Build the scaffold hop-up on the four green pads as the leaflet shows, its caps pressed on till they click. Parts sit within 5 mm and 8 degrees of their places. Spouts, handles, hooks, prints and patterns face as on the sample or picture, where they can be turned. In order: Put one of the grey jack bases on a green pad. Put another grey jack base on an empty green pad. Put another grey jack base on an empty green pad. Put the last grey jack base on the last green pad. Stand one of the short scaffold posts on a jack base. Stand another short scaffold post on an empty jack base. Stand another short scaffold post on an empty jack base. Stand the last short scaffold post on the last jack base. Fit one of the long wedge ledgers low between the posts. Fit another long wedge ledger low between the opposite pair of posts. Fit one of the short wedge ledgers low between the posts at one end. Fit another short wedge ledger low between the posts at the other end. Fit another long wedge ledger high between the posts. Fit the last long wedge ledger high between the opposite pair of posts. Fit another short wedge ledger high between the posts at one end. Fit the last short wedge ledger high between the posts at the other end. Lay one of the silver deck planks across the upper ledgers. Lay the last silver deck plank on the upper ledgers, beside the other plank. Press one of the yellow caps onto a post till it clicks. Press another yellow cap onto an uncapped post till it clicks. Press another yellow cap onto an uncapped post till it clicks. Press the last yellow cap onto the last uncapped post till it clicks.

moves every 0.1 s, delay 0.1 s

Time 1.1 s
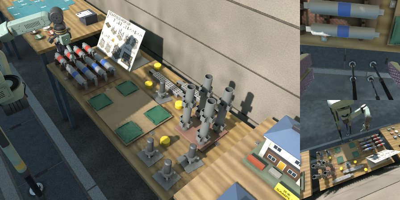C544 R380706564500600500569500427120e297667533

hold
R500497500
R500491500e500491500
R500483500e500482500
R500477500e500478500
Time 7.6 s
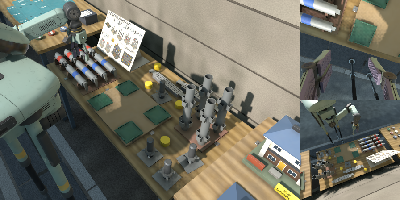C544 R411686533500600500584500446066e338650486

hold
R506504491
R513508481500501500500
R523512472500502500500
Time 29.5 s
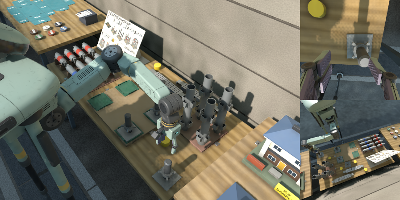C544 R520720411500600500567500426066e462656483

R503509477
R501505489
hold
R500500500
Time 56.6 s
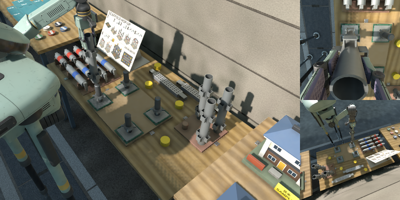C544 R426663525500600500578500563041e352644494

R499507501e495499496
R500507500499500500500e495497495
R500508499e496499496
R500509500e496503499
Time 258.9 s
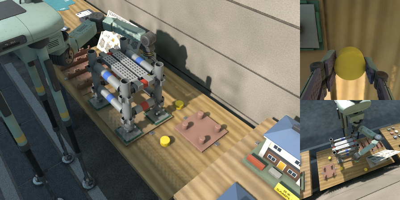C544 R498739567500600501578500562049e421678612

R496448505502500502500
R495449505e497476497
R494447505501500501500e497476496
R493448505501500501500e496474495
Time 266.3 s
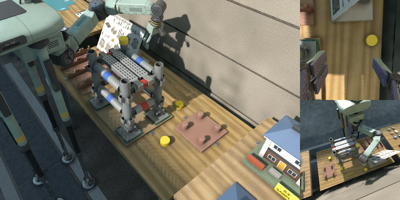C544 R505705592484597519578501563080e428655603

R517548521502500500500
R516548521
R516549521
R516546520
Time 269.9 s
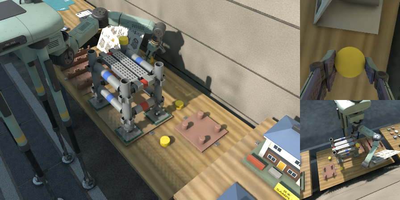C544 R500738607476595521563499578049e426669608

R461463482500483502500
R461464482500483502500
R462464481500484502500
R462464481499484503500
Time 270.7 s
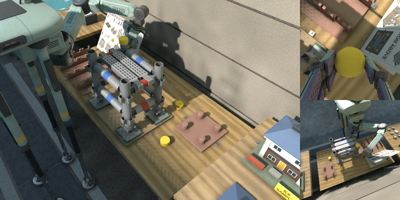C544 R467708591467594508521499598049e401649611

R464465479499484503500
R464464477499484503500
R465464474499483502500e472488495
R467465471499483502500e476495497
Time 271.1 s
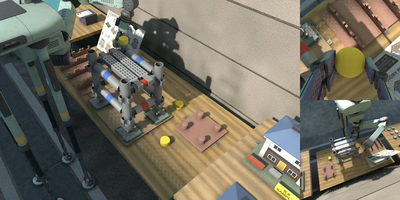C544 R452692581464593500497499600049e387639608

R469466468499484502500e481498498
R473468465499490502500e489496497
R476469461499495502500e494491495
R480470458e505493496
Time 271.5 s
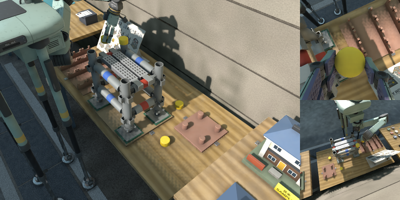C544 R438678568464593492477499597049e378637607

R485471456e515497499
R488472453e527500501
R490475452e536502501
R492484451e543506500
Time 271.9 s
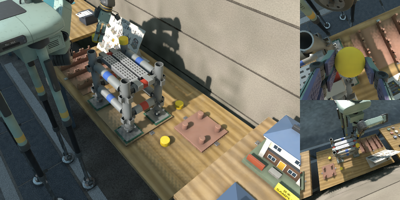C544 R431666549463592491475499597049e384634605

R494494454e546508499
R496502462e542510498
R498506473e532510498
R500505485e518507499
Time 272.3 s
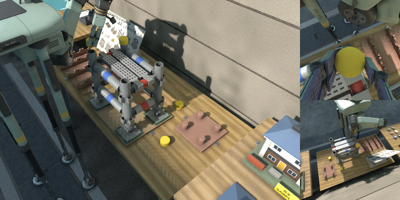C544 R428662530462592492475499597049e402637605

Re506503501
R500500499
hold
R500501500
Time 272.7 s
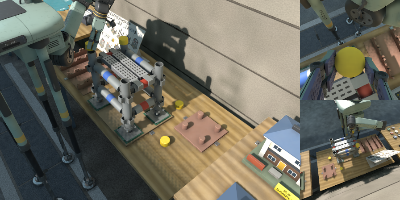C544 R428663527462592490475500597049e407638604

R501504500
R501508500
R501510500
R500509500500500499500
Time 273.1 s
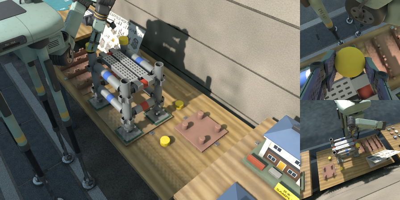C544 R429666527462592490475500597049e407639605

R498506500
R497504499500500498500
R497505499501500495500
R498506499502500493500
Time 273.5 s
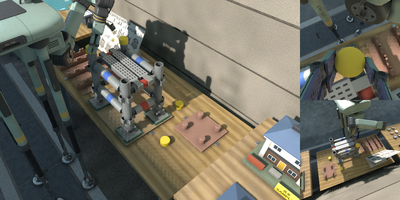C544 R428668526465593491475500597049e406640606

R499509500502500494500
R500510500
R500510500500500499500
R500509500
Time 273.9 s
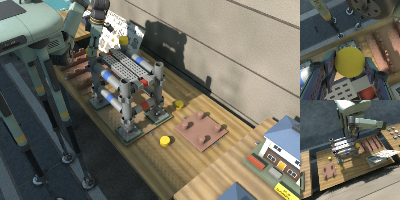C544 R428673526471596493475500597049e404641607

R500508500
R500508500
R500509500
R500511500
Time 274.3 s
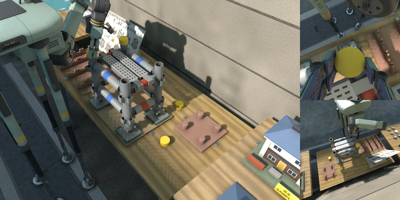C544 R428674526471595493475500597049e404641607

hold
hold
hold
R500504500
R500499500
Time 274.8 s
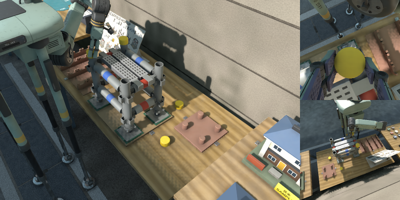C544 R428675526471595493476500597049e404642607

R500498500
hold
hold
R500498500500499500521
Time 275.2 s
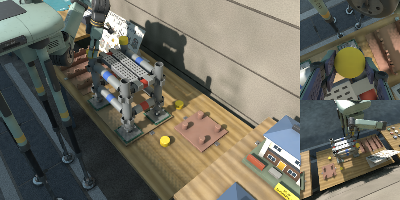C544 R428675526471596493476500597049e404641607

R500499500
hold
hold
hold
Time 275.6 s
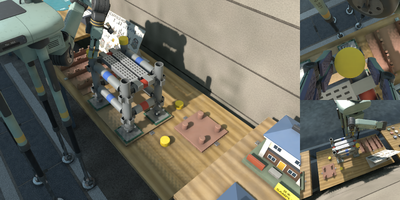C544 R428674526471596493475499597067e404641607

hold
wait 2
R502492501
R505483502
R506478503
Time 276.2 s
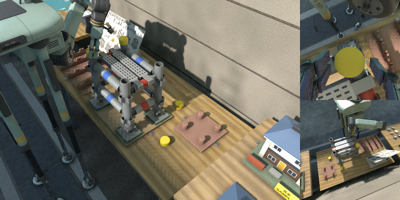C544 R428673526471596493475500597070e404641607

R504478507500501500510
R500481515
R495485523
R491490529e474507509
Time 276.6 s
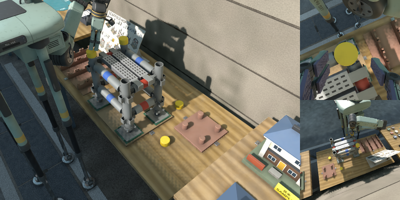C544 R429664530472596493475500597077e403639606

R489493533e449493503
R490495528e442482495
R492497520e454482491
R496499510e476491494
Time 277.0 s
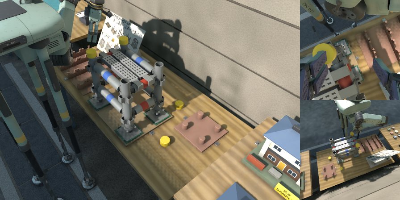C544 R425660543472596492475500597080e385637607

R499500504e492497498
Re499499500
hold
hold
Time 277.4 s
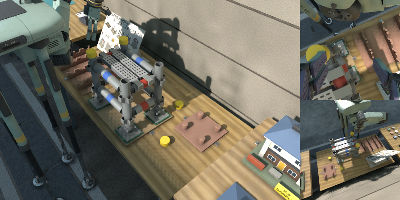C544 R424660545472596493475500597080e379635605

B500499500
B499497501
B498494501
B497492501
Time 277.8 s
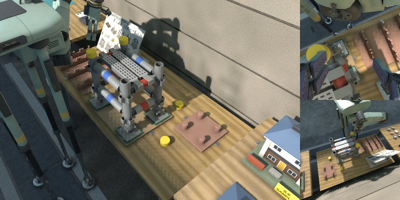C544 R424660545472596493475500597080e379635605

B496490502
B495488502
B495485502
B494483503
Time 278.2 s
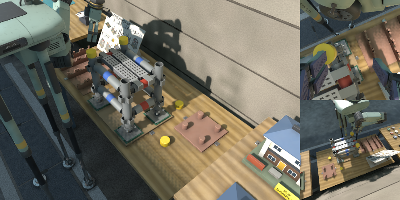C544 R426660541472596493475500597080e380635601

B493481504
B492479504
B491476504
B490474504
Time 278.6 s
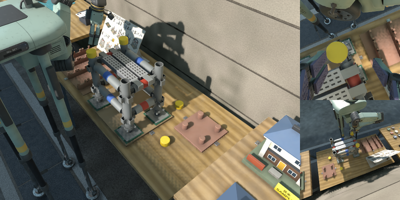C544 R429660533472596493474500596080e382635594

B490473504
B490471505
B489469506
B488467506
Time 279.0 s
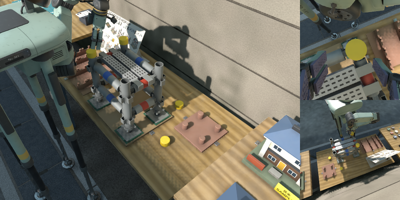C544 R434660523472596492472500596080e386635583

B487466506
B487465506
B486464506
B486462506
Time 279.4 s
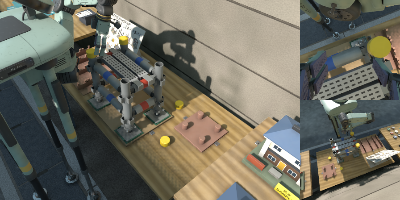C544 R440660509472596492471500596080e391635569

B485460507
B485459507
B485458507
B485458507
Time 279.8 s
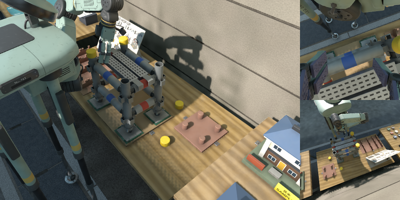C544 R447660494472596491469500595080e396635553

B484457508
B484456508
B484455508
B483454508
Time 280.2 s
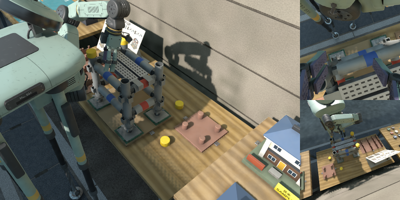C544 R455660479472596490466500594080e403635536

B483453508
B483453508
B483453508
B483454508
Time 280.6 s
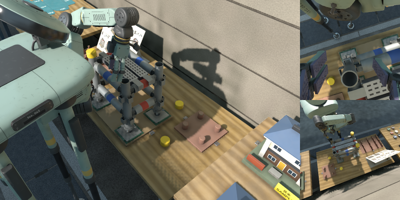C544 R465660459473596490464500593080e413635514

B482453508
B483454508
B483454508
B483454508
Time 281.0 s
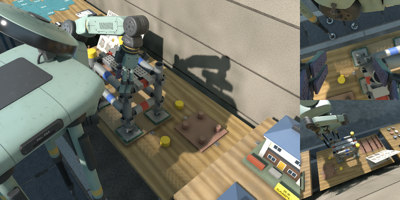C544 R473660445473596489462500592080e419635500

B483454508
B484455507
B484456507
B484457508
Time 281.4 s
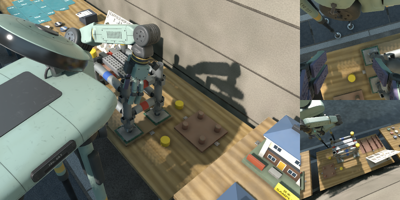C544 R483660429473596489460500592080e427635483

B484458508
B485458507
B485459507
B486462506
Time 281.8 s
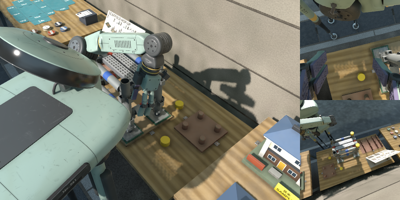C544 R492660414473596488458500591080e435635466

B486463506
B487465506
B488466506
B488467506
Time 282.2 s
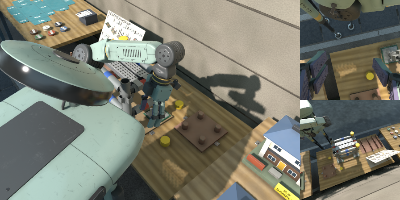C544 R500660401474596487456500590080e443635452

B489469506
B489470505
B490473504
B490474504
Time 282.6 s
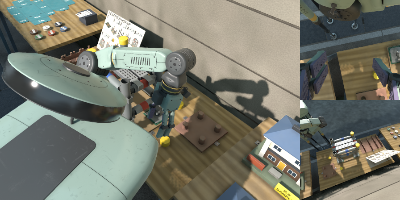C544 R507660391474596487455500589080e449635441

B491477504
B492479504
B493481504
B494482503
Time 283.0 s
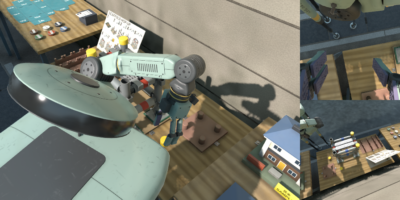C544 R513660383474596487454500589080e454635432

B495485502
B495487502
B496489502
B497492502
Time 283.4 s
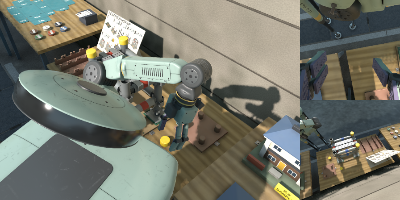C544 R516660378474596486453500588080e458635426

B498494501
B498496501
hold
hold
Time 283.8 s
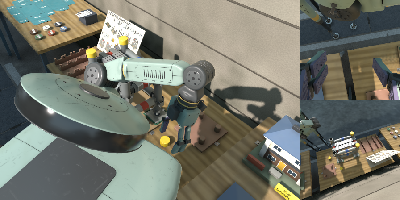C544 R518660377474596486453500588080e459635424

hold
hold
hold
R500508508500502499500e496505502
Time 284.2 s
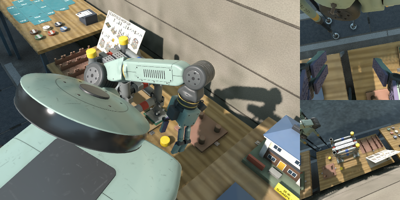C544 R518660377474596486453500588080e459635424

R500517517501504498500e492512505
R500526526502506497500e489520508
R501532533502508496500e487526510
R502536536502510496500e486531512
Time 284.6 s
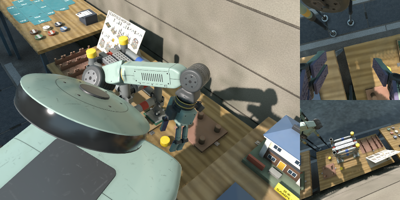C544 R518669385476597490459500591080e456640426

R502538537502510495500e482527506
R502540537502510495500e474515496
R502540536502510495500e470504488
R502540536502510495500e473505489
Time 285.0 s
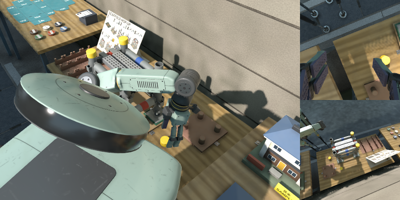C544 R519685401481598494473500596080e448650428

R501541536502510495500e476507490
R501542536501510494500e481516495
R502542536501510494500e483518497
R502541535502510494500e487516497
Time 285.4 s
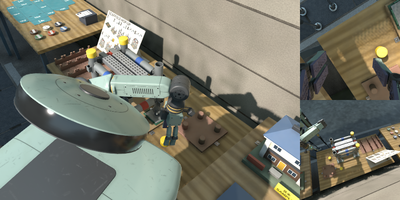C544 R519704416488599497487501599080e438654425

R502540535502510495500e488521500
R502540534501510495500e489527502
R502542535500509494500e492531502
R502542535501509495500e493531502
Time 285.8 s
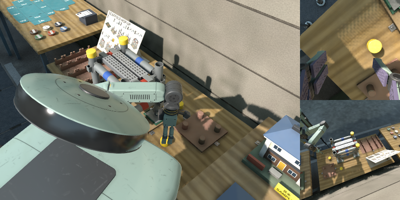C544 R520721431495600499502501600080e433664425

R502541535501508496500e497530503
R503541534
R503538531501501498500
R502531525501500499500
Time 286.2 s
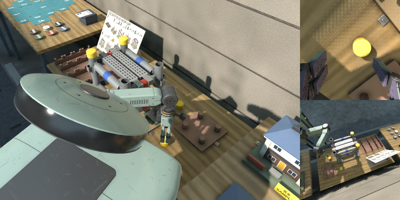C544 R521739445499600499511501599080e432677426

R501521518
R501510510
hold
R500500501
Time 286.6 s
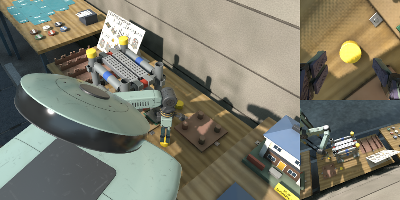C544 R521747452500600500511500599080e434682428

hold
R500500500
hold
R500504500
R500513500
R501522499
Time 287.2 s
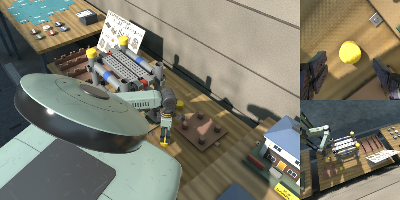C544 R521748452500600500511500599080e434682428

R501527499
R500526500
R500521500
R500514500500500500460
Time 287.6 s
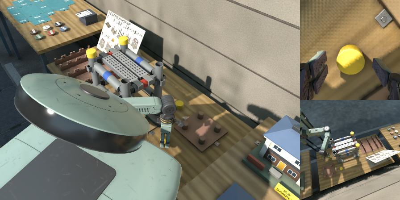C544 R521759452500600500511500599080e435687428

R500508500500500500460
R500504500500500500460
R500501500500500500460
R500500500500500500460
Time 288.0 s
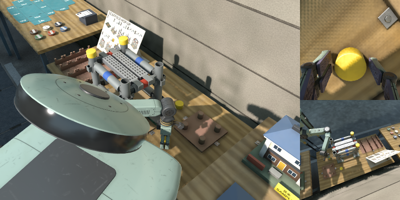C544 R521762452500600500511500599063e435689428

R500500500500500500460
R500500500500500500460
R500500500500500500490
R500500500500500500490
